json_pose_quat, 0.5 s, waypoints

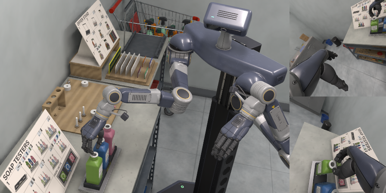R 656 -59 210, 0 0 -100, 98 20 0, 23, tips 15 28 124, 24 66 125, 6 66 125, -10 41 66, -21 39 59. L 349 351 380, 0 0 -100, -100 0 0, 96, tips 15 12 123, 21 -106 124, 4 -106 125, -13 -107 122, -28 -104 102. Base. Camera 1238 943 1286, -52 -63 -57, -80 60 6
{"right": {"position": [0.656, -0.059, 0.210], "rotation": [0.001, 0.633, 0.774, 0.001], "gripper": 0.023, "thumb": [0.015, 0.028, 0.124], "index": [0.024, 0.066, 0.125], "middle": [0.006, 0.066, 0.125], "ring": [-0.010, 0.041, 0.066], "little": [-0.021, 0.039, 0.059]}, "left": {"position": [0.349, 0.351, 0.380], "rotation": [0.002, 0.707, -0.707, 0.000], "gripper": 0.096, "thumb": [0.015, 0.012, 0.123], "index": [0.021, -0.106, 0.124], "middle": [0.004, -0.106, 0.125], "ring": [-0.013, -0.107, 0.122], "little": [-0.028, -0.104, 0.102]}, "base": [0.000, 0.000, 0.000]}

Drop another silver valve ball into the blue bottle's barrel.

{"right": {"position": [0.557, -0.189, 0.208], "rotation": [0.001, 0.580, 0.815, -0.002], "ring": [-0.010, 0.040, 0.066], "little": [-0.021, 0.040, 0.059]}, "left": {"position": [0.349, 0.351, 0.381]}}
